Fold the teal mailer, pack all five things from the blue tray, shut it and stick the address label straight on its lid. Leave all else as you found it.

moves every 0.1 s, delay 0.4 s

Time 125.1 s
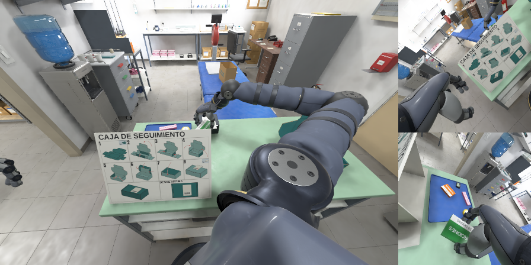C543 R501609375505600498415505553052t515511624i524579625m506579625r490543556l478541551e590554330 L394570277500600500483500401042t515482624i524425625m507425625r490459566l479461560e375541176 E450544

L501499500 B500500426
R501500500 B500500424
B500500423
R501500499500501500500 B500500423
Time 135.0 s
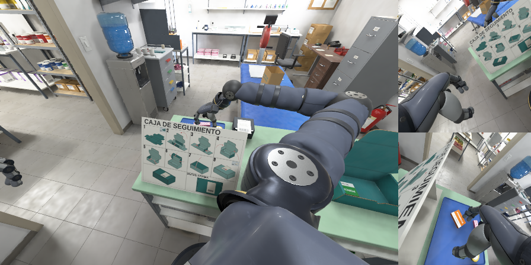C543 R503609374505600497415505553073t515503624i524591626m506591626r490540566l479539559e592554327 L394570277500600500483500401042t515482624i524425625m507425625r490459566l479461560e374541178 E450544

R481522526498519504500
R478526530498523505500
R476528532498525506500
R476529530499524506500
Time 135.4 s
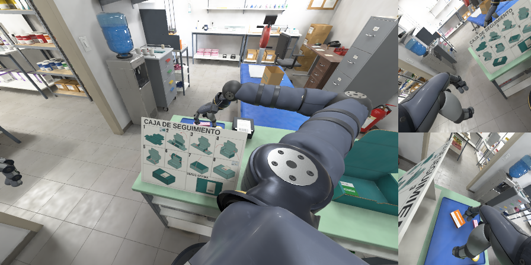C543 R502610376503600497418504556073t515503624i524591626m506591626r490540566l479539559e592554328 L394570277500600500483500401042t515482624i524425625m507425625r490459566l479461560e374541178 E450544

R479534521500518504500
R483536511500511502500
R488533503500505501500
R492525499
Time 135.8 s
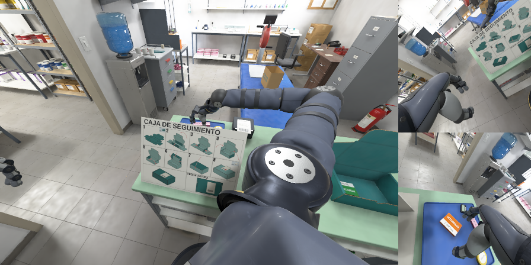C543 R492621388494600494440502580073t515503624i524591626m506591626r490540566l479539559e581555338 L394570277500600500483500401042t515482624i524425625m507425625r490459566l479461560e374541178 E450544

R496514498
hold
hold
R500499500
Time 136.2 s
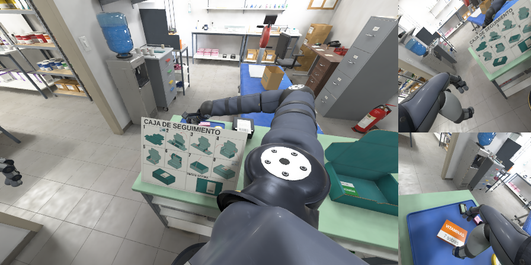C543 R484636394489599494456501590073t515503624i524591626m506591626r490540566l479539559e571558346 L394570277500600500483500401042t515482624i524425625m507425625r490459566l479461560e375541178 E450544

hold
hold
R500499501
hold
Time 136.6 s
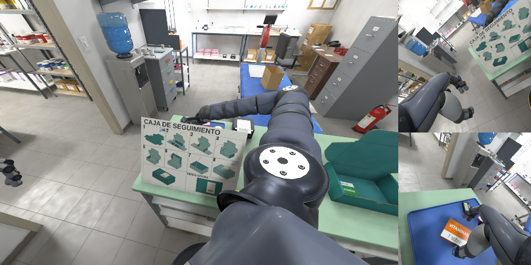C543 R483639393489599495456500590073t515503624i524591626m506591626r490540566l479539559e569559347 L394570277500600500483500401042t515482624i524425625m507425625r490459566l479461560e374541178 E450544

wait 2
R499507500t500504500i500496500m500495500
R499514499
R500516499t500504500i500496500m500495500
R501514500t500504500i500496500m500495500
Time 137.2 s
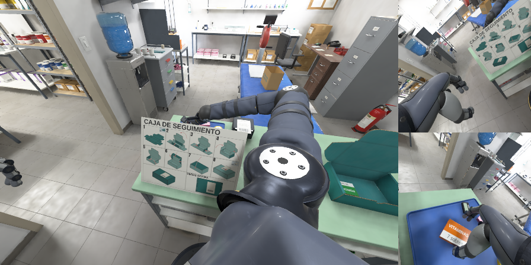C543 R483639394489599495456500590073t515503624i524591626m506591626r490540566l479539559e569559347 L394570277500600500483500401042t515482624i524425625m507425625r490459566l479461560e374541178 E450544

R501511500t500504500i500496500m500495500
R500507500t500504500i500496500m500495500
R500503500t500504500i500496500m500495500
Rt500504500i500495500m500495500
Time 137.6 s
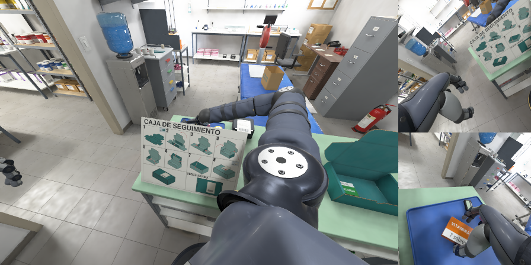C543 R483644394489599495456500590064t515507624i524587626m506586626r490540566l479539559e567560348 L394570277500600500483500401042t515482624i524425625m507425625r490459566l479461560e374541178 E450544

Rt500504500i500495500m500498500
Rt500499500i500495500m500500499
Rt500501500i500499500m500498500
R500498500t500509499i499497499m500495499r500500499
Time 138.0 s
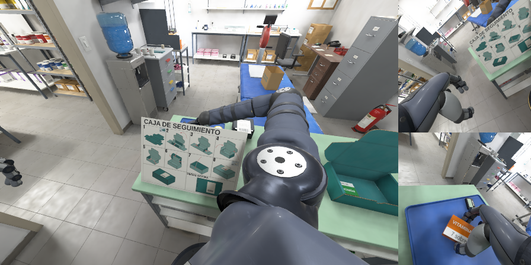C543 R483647394489599495456500590054t515511625i524581626m506580626r490540566l479539559e566561349 L394570277500600500483500401042t515482624i524425625m507425625r490459566l479461560e374541178 E450544

R500489500t501518498i499493499m500491498r500500497l500500498
R501478500t501522497i499491499m500490498l501500497
R505467501i499491499m500490498r500500497
R509459500500499500500t501521496i499489498m500488497r500500497l501501497
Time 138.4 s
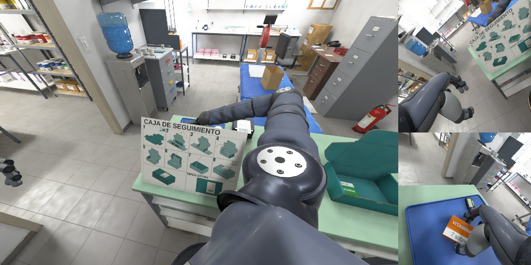C543 R483647394489599495456500590053t515511625i524578626m506579625r490540566l479539559e566561349 L394570277500600500483500401042t515482624i524425625m507425625r490459566l479461560e374541178 E450544

R514456493501493499500t501521497r500500497
R519457484501486497500r500500497l500500498
R521463476501481495500i499490499r500500497l500500498
R521470471501477495500e527496476
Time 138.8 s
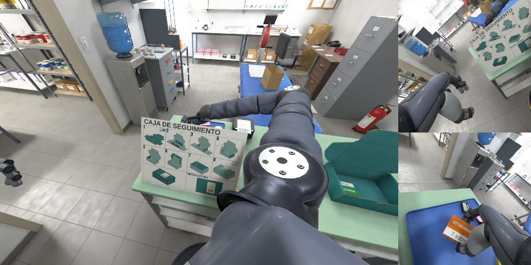C543 R485636394489599495456500590049t515513624i524578625m506578625r490540563l479539556e570559347 L394570277500600500483500401042t515482624i524425625m507425625r490459566l479461560e375541178 E450544

R519475471501477495500r500501498l500501498e524499477 Le500501501
R517478474501479495500e520499480
R513482479501483496500e514499485
R510488484501487497500r499501499l500501499
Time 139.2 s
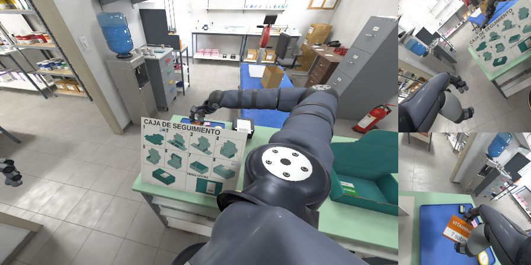C543 R493618386496600495437501578049t515513624i524577625m507577625r491540559l479539553e581554339 L394569277500600500483500401042t515482624i524425625m507425625r490459566l479461560e374541178 E450544

R506494492500493499500
R502498498
Rt502522496r500501499l500501500
hold
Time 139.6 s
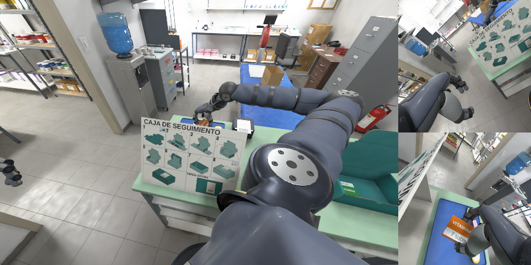C543 R500610376503600498418504557049t515513624i524577625m507577625r491541558l479540552e590554330 L394570277500600500483500401042t515482624i524425625m507425625r490459566l479461560e374541178 E450544

hold
B500500496
B500500487
B500500477
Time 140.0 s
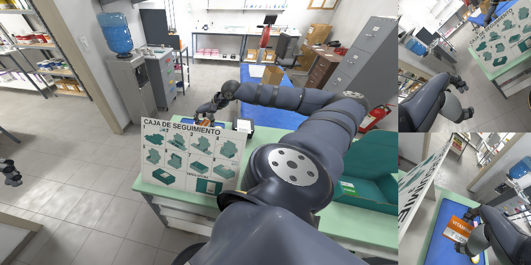C543 R501609374504600497416504553049t515513624i524577625m507577625r490542556l478542551e592554328 L394570277500600500483500401042t515482624i524425625m507425625r490459566l479461560e374541178 E450544

L501500501 B500500467
R502500500 B500500459
R502500500 L501500501 B500500451
B500500444
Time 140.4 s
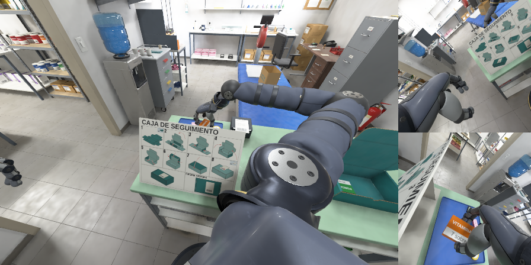C543 R501609375504600497416505554049t515513624i524577625m507577625r490542556l478542551e591554329 L394570277500600500483500401042t515482624i524425625m507425625r490459566l479461560e375541177 E450544

R501500500 B500500438
B500500432
L501499501 B500500427
B500500424
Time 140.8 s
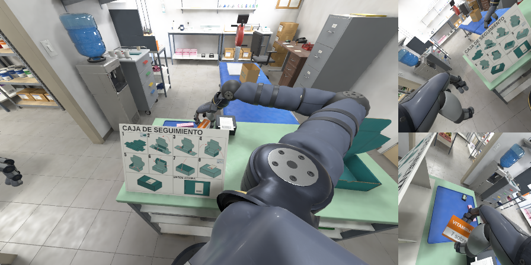C543 R501609374504600497416505554049t515513624i524577625m507577625r490542556l478542551e589554330 L394570277500600500483500401042t515482624i524425625m507425625r490459566l479461560e375541175 E450544

B500500422
B500500420
B500500420
B500500421
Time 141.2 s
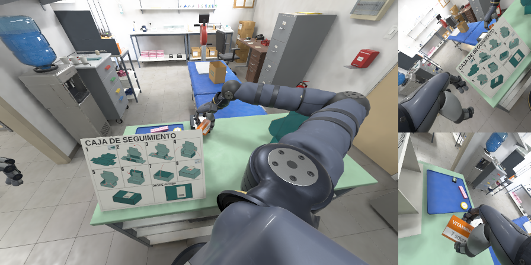C543 R502609375504600497416505554049t515513624i524577625m507577625r490542556l478542551e589554330 L394570278500600500483500401042t515482624i524425625m507425625r490459566l479461560e376541174 E450544

B500500423
B500500426
B500500430
L500500499 B500500435
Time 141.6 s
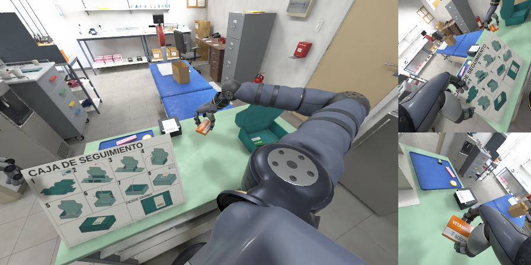C543 R502609374504600497416504554049t515513624i524577625m507577625r490542556l478542551e589554330 L394569278500600500483500401042t515482624i524425625m507425625r490459566l479461560e376541174 E450544

B500500442
R500499499500500499500 B500500449
B500500456
R499500500 B500500465
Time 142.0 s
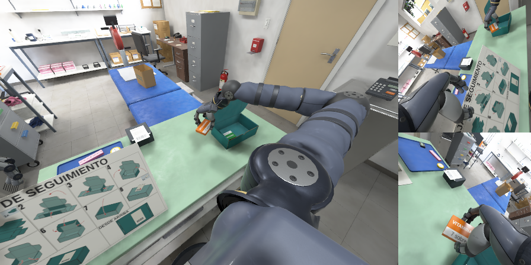C543 R502609374503600497416504554049t515513624i524577625m507577625r490542556l478542551e589554330 L394569278500600500483500401042t515482624i524425625m507425625r490459566l479461560e375541175 E450544

R499500500 L499500499 B500500474
B500500483
R498499499 L499500498 B500500492
hold
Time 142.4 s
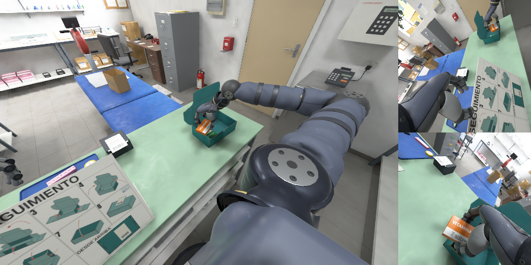C543 R502609374504600497416505554049t515513624i524577625m507577625r490542556l478542551e590554329 L394569277500600500483500401042t515482624i524425625m507425625r490459566l479461560e375541176 E450544

hold
hold
hold
R500507513499503502500
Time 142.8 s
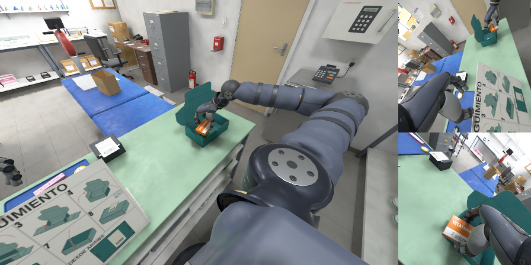C543 R501609374504600497416505554049t515513624i524577625m507577625r490542556l478542551e591554328 L394569277500600500483500401042t515482624i524425625m507425625r490459566l479461560e374541178 E450544

R500515526498507504500
R500522536497510505500
R500526541497512505500
R500530539498511505500
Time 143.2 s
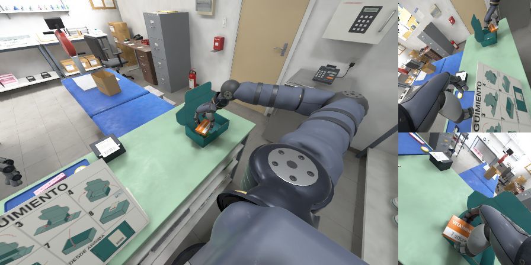C543 R501609375504600497416505554049t515513624i524577625m507577625r490542556l478542551e591554328 L394569277500600500483500401042t515482624i524425625m507425625r490459566l479461560e374541178 E450544

R499534533498509505500t501521496i500490498m499489497r500501499
R499536521499506503500
R499538510500503501500
R499535504
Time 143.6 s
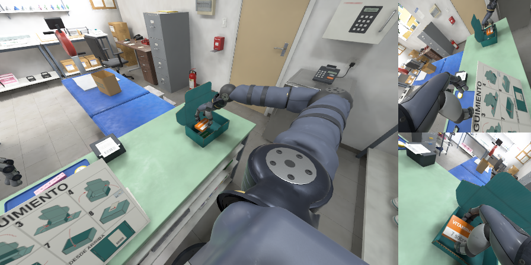C543 R501619391496600492425502566049t515513624i524577625m507577625r490542556l478542551e587554333 L394570277500600500483500401042t515482624i524425625m507425625r490459566l479461560e374541178 E450544

R499529502
R499522501
R500515500
R500507499
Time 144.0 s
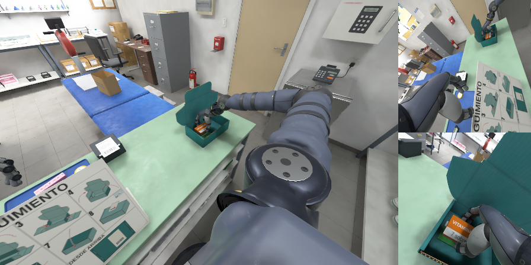C543 R500635399492599491430501571049t515513624i524577625m506577625r490543556l478542551e579556340 L394570277500600500483500401042t515482624i524425625m507425625r490459566l479461560e374541178 E450544

R500502500
hold
hold
hold
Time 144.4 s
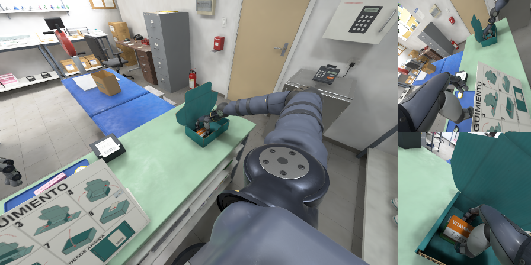C543 R500644399492599491430500571049t515513624i524577625m506577625r490543556l478542551e575557343 L394570277500600500483500401042t515482624i524425625m507425625r490459566l479461560e374541178 E450544

hold
R501500499
hold
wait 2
Rt500511499i500495500m500494499
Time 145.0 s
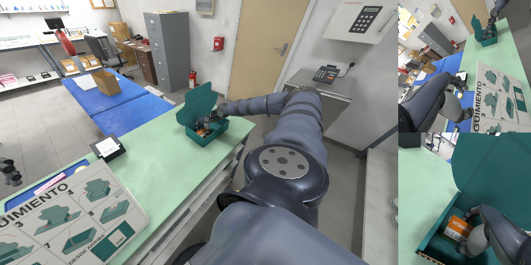C543 R499644399492599491430500571049t515513624i524577625m506577625r490543556l478542551e575558343 L394570277500600500483500401042t515482624i524425625m507425625r490459566l479461560e374541178 E450544

Rt500501500i500499500m500499500
Rt500499500i500501500m500501500
Rt500498500i500503500m500503500
Rt500497500i500504500m500504500
Rt500493500i500508500m500508500r500499502l500499501
Rt500493500i500509500m500509500r500496504l501498505
Ri499507500m500507500r500499505l500499503
Rt500499500r500499503l501498503
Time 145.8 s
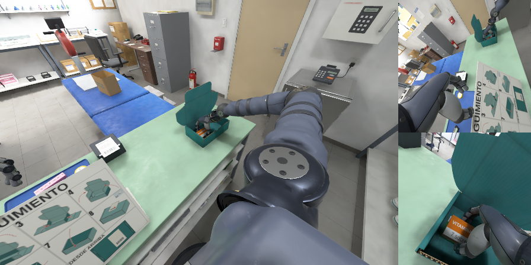C543 R500644399492599491430500571055t515510624i524580625m506580625r490543556l478542551e575557343 L394570277500600500483500401042t515482624i524425625m507425625r490459566l479461560e374541178 E450544

Rr500501504l501498503
R500499500
R500498500r500501503l500500502
R500495500r500500502l500500502
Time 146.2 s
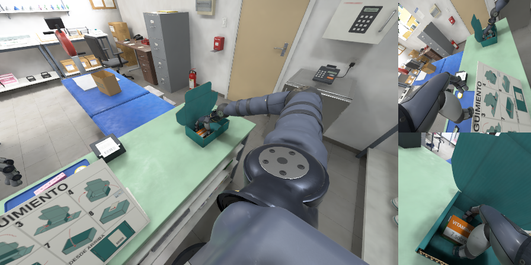C543 R500644399492599491430500571071t515503624i524589625m506589625r490541560l478540555e575557343 L394570277500600500483500401042t515482624i524425625m507425625r490459566l479461560e374541178 E450544

R501490500
R501482499r500499501l500500501
R500472499r500499501
R500463497
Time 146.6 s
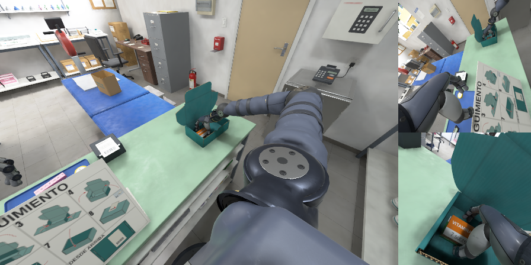C543 R500644399492599491430500571071t515504624i523590625m506590625r490541564l479539558e575557343 L394570277500600500483500401042t515482624i524425625m507425625r490459566l479461560e374541178 E450544

R502456492501498500500
R503457481501495498500
R502464467502491495500e519499482
R501472460503489494500e518501483
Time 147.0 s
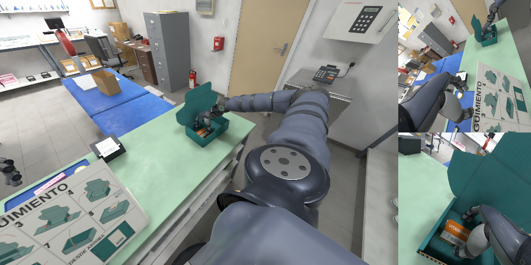C543 R500634399491599491430500571071t515504624i523590625m506590625r490540565l478538559e578556341 L394570277500600500483500401042t515482624i524425625m507425625r490459566l479461560e374541178 E450544

R500477460502489495500
R499481466502490495500
R500486473501492496500
R500491483500494498500
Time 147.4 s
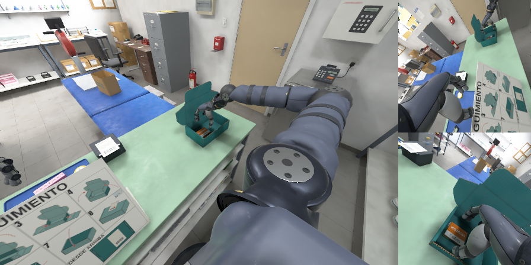C543 R501616389497600494424501565071t515504624i523590625m506590625r490540566l478538559e586553334 L394569277500600500483500401042t515482624i524425625m507425625r490459566l479461560e374540178 E450544

R500496493500497499500
hold
hold
hold
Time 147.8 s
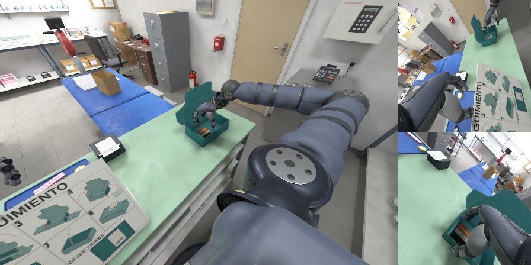C543 R502609375504600497416504554071t515504624i523590625m506590625r490540566l478538559e591553328 L394569277500600500483500401042t515482624i524425625m507425625r490459566l479461560e374541178 E450544

hold
B500500502
B500500511
B500500524
R498500499 L499500499 B500500538
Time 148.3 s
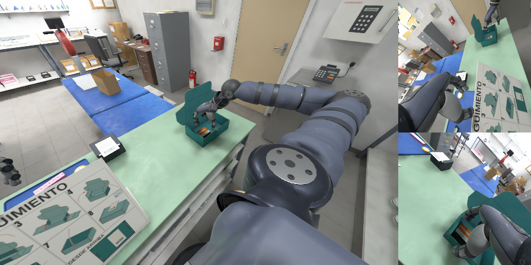C543 R502608374504600498415505553071t515504624i523590625m506590625r490540566l478538559e592553328 L394569277500600500483500401042t515482624i524425625m507425625r490459566l479461560e374541178 E450544

B500500549
L498500498 B500500558
R499499499 B500500564
B500500570
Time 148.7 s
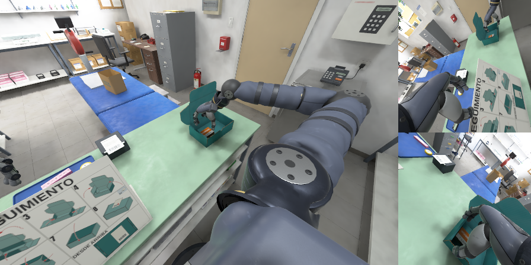C543 R501608374504600497415505553071t515504624i523590625m506590625r490540566l478538559e593553326 L394569277500600500483500401042t515482624i524425625m507425625r490459566l479461560e373541180 E450544

R499500500 L501500499 B500500574
L500500499 B500500575
B500500574
B500500571
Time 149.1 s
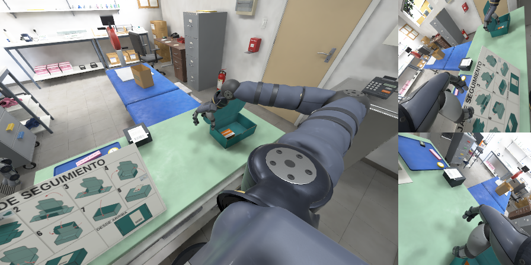C543 R501608374504600497415505553071t515504624i523590625m506590625r490540566l478538559e594553326 L394569277500600500483500401042t515482624i524425625m507425625r490459566l479461560e373541181 E450544

B500500565
B500500557
R502500500 B500500548
B500500538
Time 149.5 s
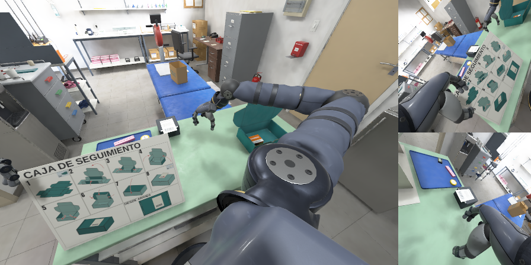C543 R501608374504600497415505553071t515504624i523590625m506590625r490540566l478538559e594553326 L394569277500600500483500401042t515482624i524425625m507425625r490459566l479461560e373541181 E450544

L501500501 B500500526
R501500500 B500500513
R502500500 L502500502
hold
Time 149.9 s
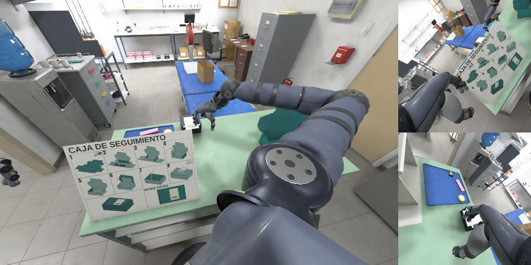C543 R501608374504600498415505553071t515504624i523590625m506590625r490540566l478538559e593553327 L394569277500600500483500401042t515482624i524425625m507425625r490459566l479461560e374541179 E450544

hold
hold
L499500499
hold
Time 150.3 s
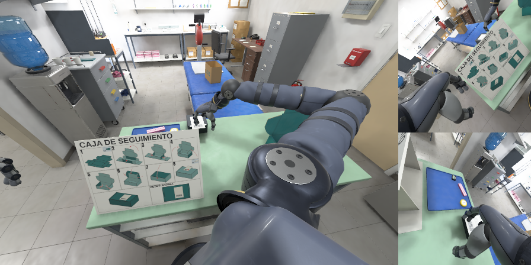C543 R501608374504600498415505553071t515504624i523590625m506590625r490540566l478538559e592553328 L394569277500600500483500401042t515482624i524425625m507425625r490459566l479461560e374541178 E450544

hold
R498501502500501500500
R487505510501504500500
R474511520501509500500
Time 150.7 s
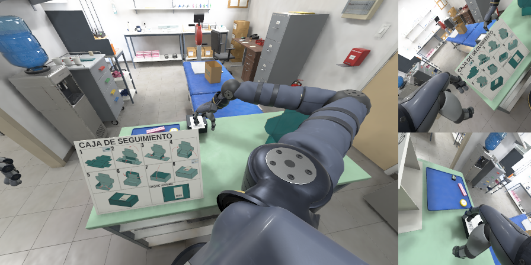C543 R501608374504600498415505553071t515504624i523590625m506590625r490540566l478538559e592553328 L394569277500600500483500401042t515482624i524425625m507425625r490459566l479461560e374541178 E450544

R462515528501513500500
R455518534502515500500
R453519536503516500500
R453519536503516500500
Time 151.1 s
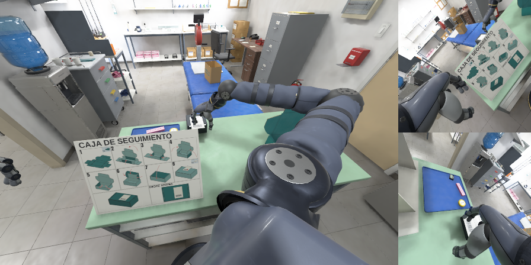C543 R497610377504600498418504556071t515504624i523590625m506590625r490540566l478538559e589553331 L394569277500600500483500401042t515482624i524425625m507425625r490459566l479461560e374541178 E450544

R453518536503516500500
R454520534503516500500e443509523
R459528527503513501500
R467533519503509501500
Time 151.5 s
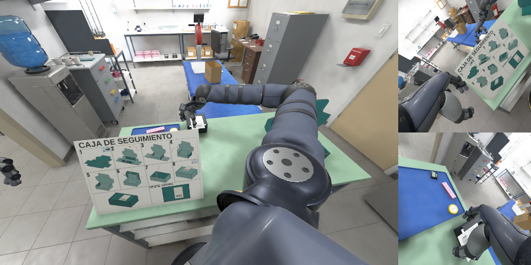C543 R478618392504600499432503574071t515504624i523590625m506590625r490540566l478538559e571556346 L394569277500600500483500401042t515482624i524425625m507425625r490459566l479461560e374541178 E450544

R480534509
R490529502
R497517500
hold
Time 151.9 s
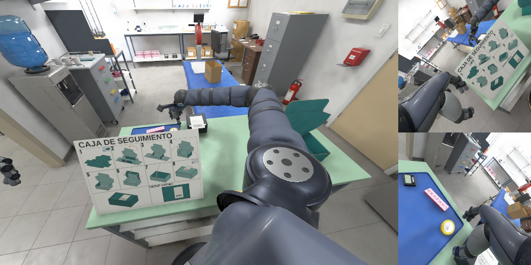C543 R460629405504600501449501586071t515504624i523590625m506590625r490540566l478538559e547561356 L394569277500600500483500401042t515482624i524425625m507425625r490459566l479461560e375541178 E450544

hold
hold
R499507499500501500500t500505500i500496500m500496500
R499513498t500506500i500495500m500495500
